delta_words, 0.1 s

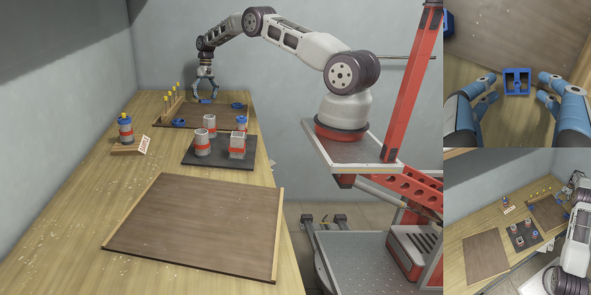R -81 490 1456, -3 97 -25, -96 -10 -28, 70, tips 19 -42 146, 18 43 146, -18 43 147, -18 -42 147. Base. Camera 531, 0 48 88, 100 -1 0

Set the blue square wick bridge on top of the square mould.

R left 1 down 13 near 4 close 18t500511500i500489500m500489500r500511500 B500500500
